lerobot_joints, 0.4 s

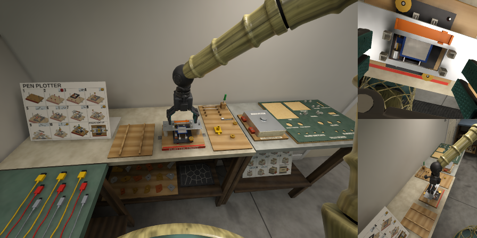R joints 143 16 35 112 -42 -52 50, 659 -48 114, 0 0 -100, 3 -100 0, 112. Torso joints 530. Base. Head -3 39. Camera 136 -5 550, 78 -4 -63, -5 -100 0
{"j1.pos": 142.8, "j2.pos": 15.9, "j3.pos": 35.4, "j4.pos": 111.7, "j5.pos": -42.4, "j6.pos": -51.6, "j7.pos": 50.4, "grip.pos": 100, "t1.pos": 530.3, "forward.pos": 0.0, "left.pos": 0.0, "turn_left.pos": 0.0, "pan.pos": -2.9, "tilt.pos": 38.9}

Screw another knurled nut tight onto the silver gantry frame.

{"j1.pos": 143.1, "j2.pos": 22.8, "j3.pos": 37.3, "j4.pos": 113.1, "j5.pos": -47.2, "j6.pos": -56.2, "j7.pos": 33.8, "grip.pos": 41, "t1.pos": 530.1, "forward.pos": 0.0, "left.pos": 0.1, "turn_left.pos": 0.0, "pan.pos": -2.8, "tilt.pos": 39.0}
